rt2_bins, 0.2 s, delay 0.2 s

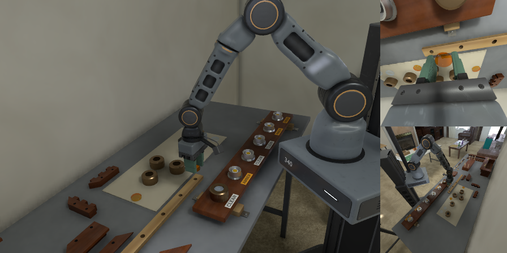R 426 -208 912, 1 0 -100, 79 62 0, 35. Base. Camera 705 584 1474, -29 -85 -45, -93 36 -6

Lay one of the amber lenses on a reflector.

0 93 134 128 128 128 128 169 128 128 128
